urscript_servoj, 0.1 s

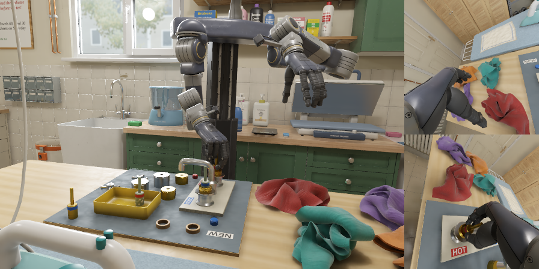R joints 52 -10 -34 115 22 -79 -46, 397 -195 91, 4 1 -100, 88 46 4, 14, tips 13 32 124, 24 61 125, 5 61 125, -10 43 56, -22 42 51. L joints 10 82 -73 86 45 -93 68, 546 -16 309, 0 0 -100, -100 0 0, 96, tips 15 12 123, 21 -106 124, 4 -106 125, -13 -107 122, -28 -104 102. Torso joints 720. Base. Camera 1223 -492 352, -94 28 -18, 28 96 3
servoj([0.9015, -0.1679, -0.5888, 2.0091, 0.3920, -1.3829, -0.8070]) # right
rq_move(219) # right
set_thumb([0.013, 0.032, 0.124]) # right
set_index([0.024, 0.061, 0.125]) # right
set_middle([0.005, 0.061, 0.125]) # right
set_ring([-0.010, 0.043, 0.056]) # right
set_little([-0.022, 0.042, 0.051]) # right
servoj([0.1763, 1.4267, -1.2796, 1.5070, 0.7852, -1.6289, 1.1790]) # left
rq_move(0) # left
set_thumb([0.015, 0.012, 0.123]) # left
set_index([0.021, -0.106, 0.124]) # left
set_middle([0.004, -0.106, 0.125]) # left
set_ring([-0.013, -0.107, 0.122]) # left
set_little([-0.028, -0.104, 0.102]) # left
set_torso([0.720])
set_base([0.000, 0.000, 0.0000])

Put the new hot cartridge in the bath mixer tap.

servoj([0.9278, -0.2496, -0.6370, 2.0310, 0.2590, -1.2755, -0.6745]) # right
rq_move(255) # right
set_thumb([0.016, 0.057, 0.114]) # right
set_index([0.022, 0.048, 0.120]) # right
set_middle([0.005, 0.049, 0.120]) # right
servoj([0.1756, 1.4269, -1.2795, 1.5056, 0.7851, -1.6284, 1.1785]) # left
set_base([0.000, 0.000, -0.0001])
